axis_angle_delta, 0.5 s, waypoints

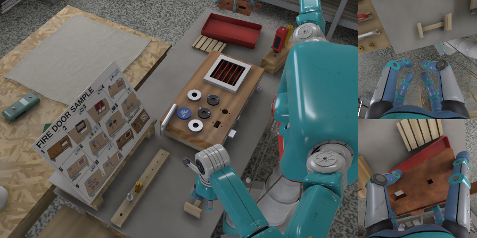R 313 -695 202, -1 1 -100, 0 -100 -1, 84, tips 0 -47 123, 90 0 114, 0 50 123, -88 0 115. L 358 342 264, -1 0 -100, 15 -99 0, 26, tips 0 20 123, 20 0 123, 0 -20 123, -19 0 123. Base. Camera 379 776 1229, 9 -59 -80, -99 -13 -1

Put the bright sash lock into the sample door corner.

right position: -0.2 -2.0 -11.8; rotation: -1.00 -0.07 -0.06 0.3; gripper: 6.9; thumb: 0.0 3.9 -1.2; index: -0.5 0.0 0.4; middle: 0.0 -5.3 -2.2; ring: 0.4 0.0 0.3
left position: 0.0 0.1 0.0; gripper: 2.6; thumb: 0.0 0.0 0.0; index: 0.0 0.0 0.0; middle: 0.0 -0.1 0.0; ring: 0.0 0.0 0.0
base: 0.0 0.0 0.0
